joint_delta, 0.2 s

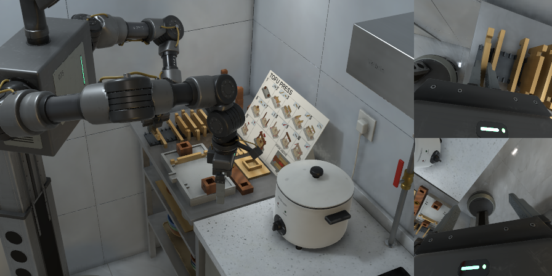R joints 111 13 -119 74 -73 26 150, 616 -176 373, 0 0 -100, 0 -100 0, 110. L joints 66 58 -126 116 -75 -32 -76, 206 496 70, -28 39 -88, 79 61 1, 11. Torso joints 921. Base. Camera 791 -1318 1316, -16 81 -56, 98 19 0

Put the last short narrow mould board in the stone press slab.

R499499499497500501498500 L552479540499483610616489 B500500500
